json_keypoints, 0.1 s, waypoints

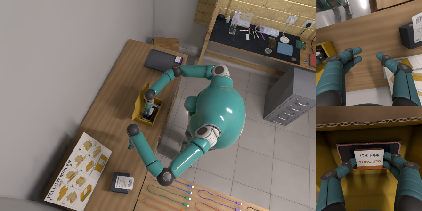R 450 24 36, 0 1 -100, 6 100 1, 61, tips 0 -39 145, 12 39 147, -12 39 147. L 421 363 212, 0 1 -100, 28 96 0, 34, tips 0 26 145, 12 -25 147, -12 -25 146. Base. Camera 199 719 1510, 12 -46 -88, -95 -32 4
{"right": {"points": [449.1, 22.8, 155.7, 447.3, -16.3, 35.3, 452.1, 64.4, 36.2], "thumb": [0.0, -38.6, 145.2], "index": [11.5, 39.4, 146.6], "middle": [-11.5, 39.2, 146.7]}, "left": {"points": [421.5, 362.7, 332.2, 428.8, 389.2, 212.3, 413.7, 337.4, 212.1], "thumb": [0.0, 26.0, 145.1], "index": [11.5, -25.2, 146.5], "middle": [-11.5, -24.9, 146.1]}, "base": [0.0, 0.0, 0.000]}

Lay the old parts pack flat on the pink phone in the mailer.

{"right": {"points": [448.7, 21.4, 165.7, 447.7, -8.8, 45.0, 451.6, 56.9, 46.5], "thumb": [0.0, -35.0, 145.5], "index": [11.5, 34.8, 146.7], "middle": [-11.5, 34.5, 146.5]}, "left": {"points": [421.5, 363.8, 332.5, 429.1, 390.0, 212.5, 413.8, 337.3, 212.6], "thumb": [0.0, 27.1, 145.1], "index": [11.5, -25.1, 146.6], "middle": [-11.5, -25.0, 146.1]}, "base": [-0.6, 0.4, 0.000]}
